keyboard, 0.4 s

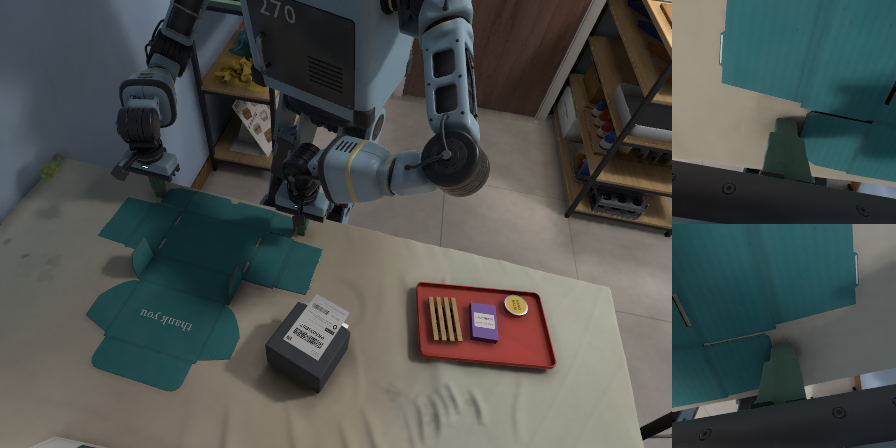R -377 851 781, -1 100 -1, -96 -1 27, 0. L -25 850 680, -1 100 0, -96 -1 28, 0. Base. Camera 863, 5 77 64, 100 -7 0

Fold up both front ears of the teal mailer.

R> d5 s1 L> a5 w2
